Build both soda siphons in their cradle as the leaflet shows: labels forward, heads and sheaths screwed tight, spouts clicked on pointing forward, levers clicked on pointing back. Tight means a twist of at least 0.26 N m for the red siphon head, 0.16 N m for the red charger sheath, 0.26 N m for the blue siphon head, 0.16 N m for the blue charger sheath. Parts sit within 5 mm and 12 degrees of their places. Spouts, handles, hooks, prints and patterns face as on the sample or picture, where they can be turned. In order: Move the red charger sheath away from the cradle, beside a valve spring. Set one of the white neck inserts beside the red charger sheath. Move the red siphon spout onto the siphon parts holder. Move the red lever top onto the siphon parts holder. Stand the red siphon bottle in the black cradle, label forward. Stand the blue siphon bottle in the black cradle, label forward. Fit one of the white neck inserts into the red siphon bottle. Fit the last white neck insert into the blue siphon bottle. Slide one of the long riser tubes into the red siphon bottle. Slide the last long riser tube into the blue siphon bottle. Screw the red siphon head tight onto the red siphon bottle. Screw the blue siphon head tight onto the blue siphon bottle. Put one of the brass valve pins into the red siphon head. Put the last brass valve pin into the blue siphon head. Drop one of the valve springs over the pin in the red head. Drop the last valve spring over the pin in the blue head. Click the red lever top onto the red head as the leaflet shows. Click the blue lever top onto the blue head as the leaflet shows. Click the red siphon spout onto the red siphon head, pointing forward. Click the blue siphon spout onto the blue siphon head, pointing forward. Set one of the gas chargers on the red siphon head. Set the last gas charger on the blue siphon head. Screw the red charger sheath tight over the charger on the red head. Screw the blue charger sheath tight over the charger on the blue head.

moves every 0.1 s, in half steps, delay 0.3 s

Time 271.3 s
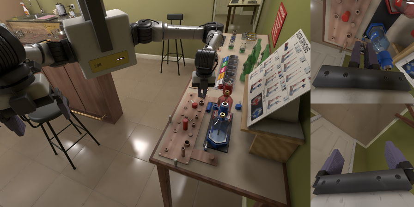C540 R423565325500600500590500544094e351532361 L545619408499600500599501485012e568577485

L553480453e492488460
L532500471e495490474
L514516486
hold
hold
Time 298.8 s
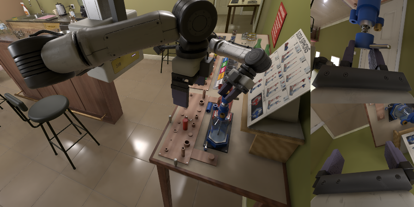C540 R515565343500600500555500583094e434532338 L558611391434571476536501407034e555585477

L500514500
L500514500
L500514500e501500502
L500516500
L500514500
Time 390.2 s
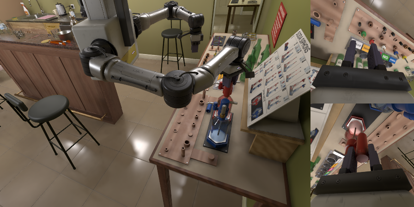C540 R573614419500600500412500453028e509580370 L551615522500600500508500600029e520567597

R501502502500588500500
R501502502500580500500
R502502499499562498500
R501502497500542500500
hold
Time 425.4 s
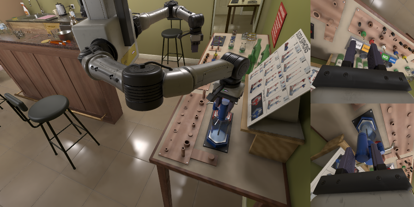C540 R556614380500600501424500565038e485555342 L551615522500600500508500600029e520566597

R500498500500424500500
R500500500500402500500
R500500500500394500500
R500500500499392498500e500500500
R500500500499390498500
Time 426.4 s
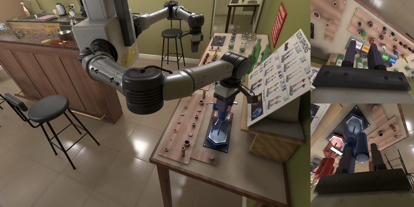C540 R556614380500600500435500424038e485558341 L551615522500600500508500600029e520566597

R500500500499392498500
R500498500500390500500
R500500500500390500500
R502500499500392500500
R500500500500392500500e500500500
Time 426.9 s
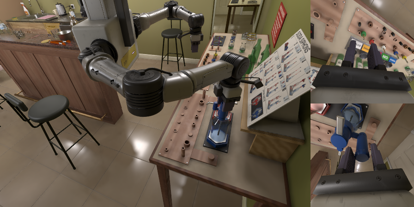C540 R556614380500600500531500405038e485560341 L551615522500600500508500600029e520566597

R500500500500390500500
R500500500500390500500
R500502500500392500500
R500500500500392500500
R500500500500392500500e500500500
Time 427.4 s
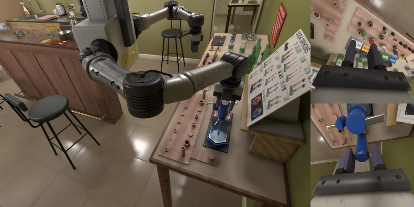C540 R556614380500600500595500468038e485561341 L551615522500600500508500600029e520566597

R500500500500390500500
R500500500500390500500
R500500500500392500500
R500500500500390500500e500500500
R500500500500390500500
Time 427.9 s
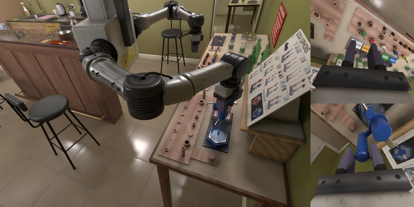C540 R556614380500600500570500572038e485562341 L551615522500600500508500600029e520566597

R500500500500396500500
R500500500500414500500
R500500500500438500500
R500500500500466500500
hold
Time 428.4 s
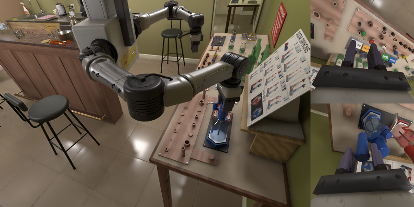C540 R556614380500600500482500598038e485563341 L551615522500600500508500600029e520566597

hold
R500500500500500500484
hold
hold
hold
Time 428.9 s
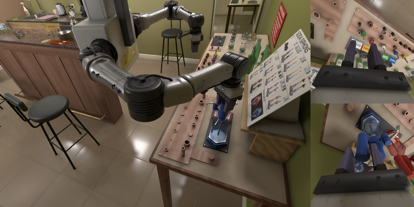C540 R556614380500600500467500594038e485564341 L551615522500600500508500600029e520566597

hold
hold
hold
hold
hold
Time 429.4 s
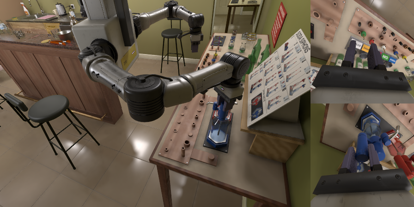C540 R556614380500600500467500594028e485564341 L551615522500600500508500600029e520566597

hold
hold
hold
hold
hold
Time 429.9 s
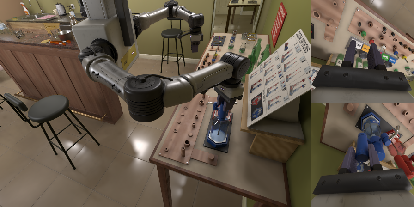C540 R556614380500600500467500594028e485564341 L551615522500600500508500600029e520566597

hold
R500500500500524500500
R500500500500550500500e497492499
R500500500500576500500
R500500500500596500500
R500500500500606500500
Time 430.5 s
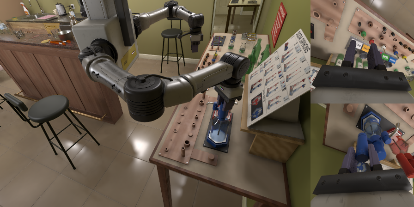C540 R556614380500600500484500599028e485563341 L551615522500600500508500600029e520566597

R502500499500608500500e501494502
R502500499500608500500
R499500498500608500500
R499500498500608500500
R500500500500608500500
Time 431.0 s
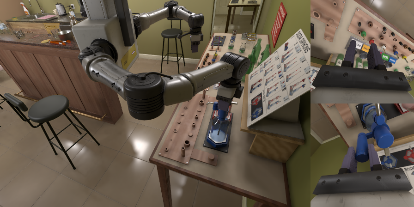C540 R556614381500600500565500576028e485562341 L551615522500600500508500600029e520566597

R500500500500608500500e497492499
R500500500500608500500
R500500500500608500500
R500500500500610500500
R500500500500610500500e501490502
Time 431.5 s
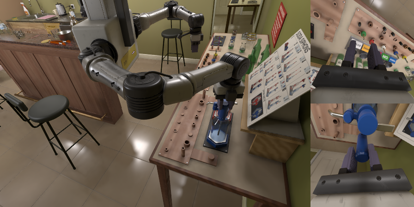C540 R556614380500600501599500485028e485561341 L551615522500600500508500600029e520566597

R499500498500608500500
R499500498500608500500
R500500500500608500500
R500500500500608500500
R500500500500608500500
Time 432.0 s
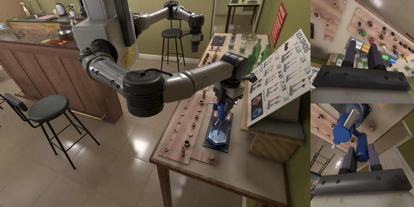C540 R556614380500600500528500404028e485560341 L551615522500600500508500600029e520566597

R500500500500608500500e501490502
R500500500500608500500
R500502500500608500500
R500502500500608500500
R500502500500608500500e501492502
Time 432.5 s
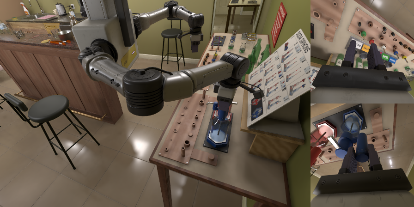C540 R556614380500600500433500425028e485558342 L551615522500600500508500600029e520566597

R500502500500604500500
R500500500500586500500
R500500500500564500510
R500500500502534499500
hold
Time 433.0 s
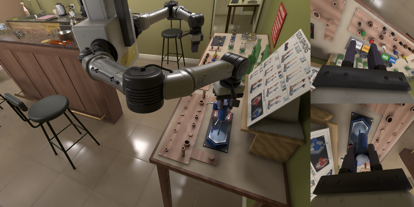C540 R556614380500600500400500504028e485557342 L551615522500600500508500600029e520566597

R500500500500502500500
R500500500500496500500
R500500500500480500500
R500500500500460500500
R500500500500436500500
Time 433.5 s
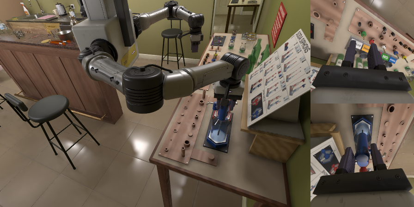C540 R556614380500600500403500525038e485557342 L551615522500600500508500600029e520566597

R500500500500418500500e500498500
R500500500500410500500
R500498500499410498500
R500500500499410498500
R500500500500412500500
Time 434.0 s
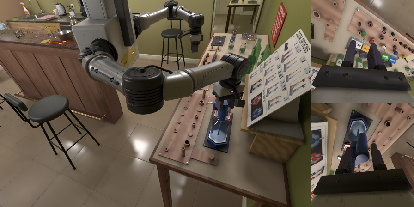C540 R556614380500600501404500472038e485558342 L551615522500600500508500600029e520566597

R500500500500428500500
R500500500500448500500
R500500500500472500500
R500500500
hold
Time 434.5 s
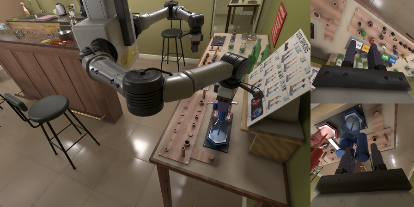C540 R556614380500600501453501412038e485559341 L551615522500600500508500600029e520566597

R500500500500500500484
hold
hold
hold
hold
hold
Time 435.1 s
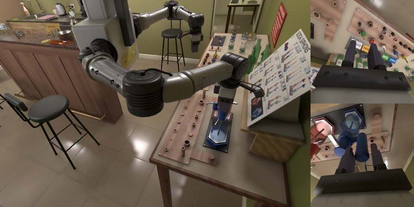C540 R556614380500600501457501410034e485560341 L551615522500600500508500600029e520566597

hold
hold
hold
hold
hold
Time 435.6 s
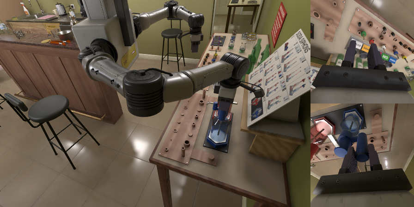C540 R556614381500600500457500410028e485560341 L551615522500600500508500600029e520566597

R500500500500522500500
R500500500500548500500e501492502
R500500500500574500500
R500500500500590500500
R500502500500580500500
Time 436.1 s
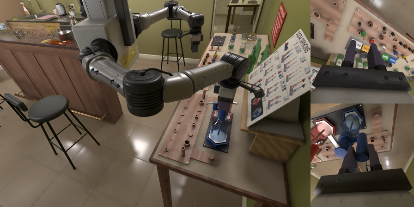C540 R556614381500600500447500415028e485559341 L551615522500600500508500600029e520566597

R499502498500560500500
R499502498500534500500
hold
hold
R500502500500508500514
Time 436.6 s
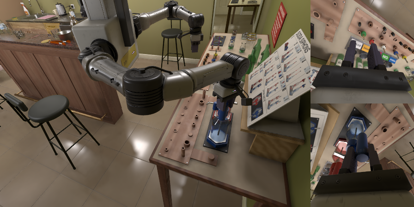C540 R556614381500600500408500461028e485558342 L551615522500600500508500600029e520566597

hold
hold
hold
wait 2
R500496500
R500488500
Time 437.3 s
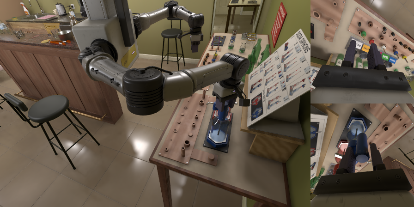C540 R556615380500600500406500465040e485558341 L551615522500600500508500600029e520566597

R500476500
R500460500
R494446502500500500540
R478438510500500500540e483462495
R456432520500500500540e475460490
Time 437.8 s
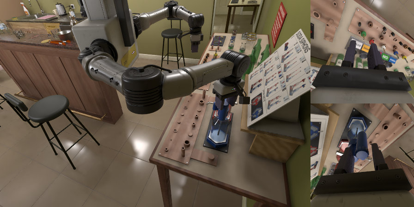C540 R556609380500600500406500467042e484556341 L551615522500600500508500600029e520566597

R437432527500500500540
R426434531501500502540
R430442530501500502540
R441452526500500500540
R458468519500500500540
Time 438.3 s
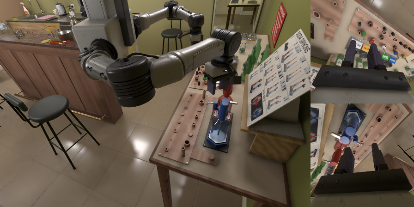C540 R545593385501600500406501467042e479549339 L551615522500600500508500600029e520566597

R474480511501500502540
R489492506501500502540
hold
R500500500
hold
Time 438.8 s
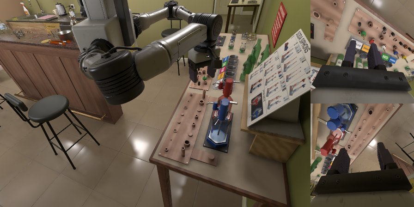C540 R533583390500600500406500467072e472544336 L551615522500600500508500600029e520566597

hold
hold
hold
hold
hold
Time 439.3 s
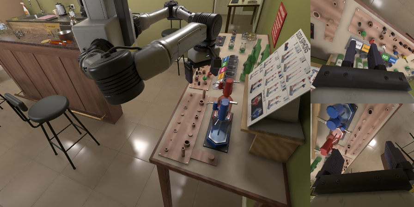C540 R533583390500600500406500467094e472544336 L551615522500600500508500600029e520566597

hold
hold
hold
hold
hold
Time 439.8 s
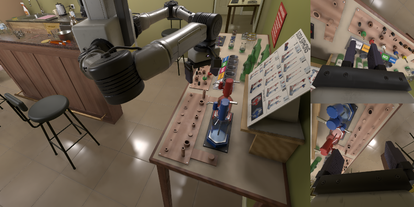C540 R533583390500600500406500467094e472544336 L551615522500600500508500600029e520566597

done
